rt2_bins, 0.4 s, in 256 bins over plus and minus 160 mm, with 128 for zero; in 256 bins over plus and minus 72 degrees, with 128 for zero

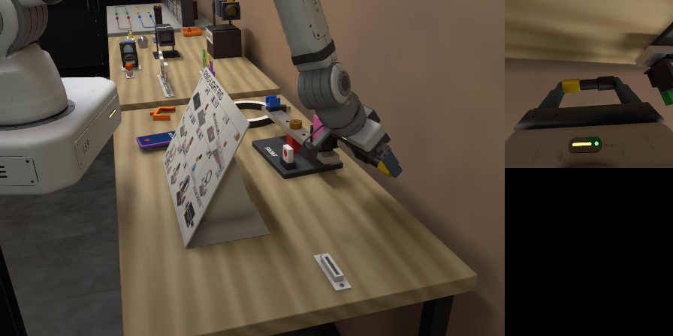R 672 88 817, 52 38 -77, -54 84 5, 92. Base. Camera 461 -764 1220, -3 90 -44, 100 2 -2

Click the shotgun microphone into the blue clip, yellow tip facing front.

0 134 166 156 118 139 102 65 128 128 128
